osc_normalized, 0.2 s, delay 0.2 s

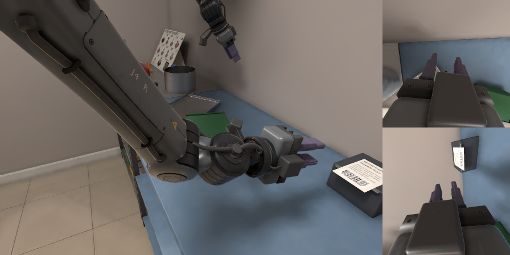R 428 -265 169, 89 40 -20, -19 -8 -98, 26. L 354 337 234, 50 16 -85, 24 -97 -4, 44. Base. Camera 207 -632 425, -4 88 -48, 100 3 -2

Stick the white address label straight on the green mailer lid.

[0.000, 0.000, 0.000, 0.000, 0.000, 0.000, 0.45, 0.000, 0.000, 0.000, 0.000, 0.000, 0.000, 0.05, 0.027, 0.016, -0.002]
